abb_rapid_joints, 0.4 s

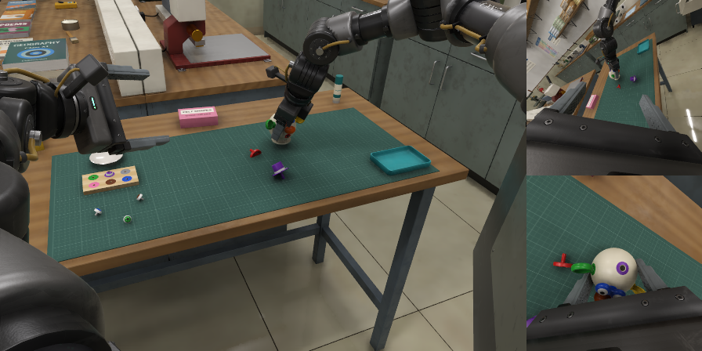R joints 95 69 -121 77 -45 -15 -81, 550 -690 58, 38 -33 -87, -9 -94 32, 74. L joints 90 -10 -108 40 2 56 -143, 608 -235 285, -26 -92 -30, -52 39 -76, 96. Torso joints 725. Camera 227 229 552, 31 -77 -56, -92 -39 2
T_ROB_R: MoveAbsJ [95.0,69.2,-120.9,76.7,-45.1,-15.3,-81.3], vmax, fine, tool0;
T_ROB_R: g_MoveTo 73.7;
T_ROB_L: MoveAbsJ [90.1,-10.0,-108.2,40.0,1.7,55.7,-143.3], vmax, fine, tool0;
T_ROB_L: g_MoveTo 95.8;
Set_torso [724.6];

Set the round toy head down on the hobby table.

T_ROB_R: MoveAbsJ [94.2,68.6,-121.0,75.8,-45.0,-14.8,-81.2], vmax, fine, tool0;
T_ROB_R: g_MoveTo 63.7;
